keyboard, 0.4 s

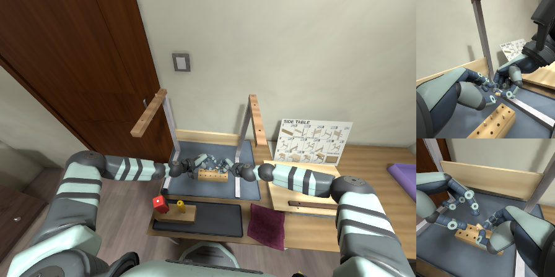R 52 654 371, -70 71 -3, 13 16 98, 0, tips 15 30 91, 16 45 92, 6 38 54, -8 36 48. L 24 620 372, 70 71 -5, -37 31 -88, 18, tips 13 -24 104, 20 -55 106, 6 -55 105, -8 -34 55. Base. Head 6 48. Camera 824, 0 74 67, 100 0 0

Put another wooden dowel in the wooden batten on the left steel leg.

L> d11 f12 w1 x1
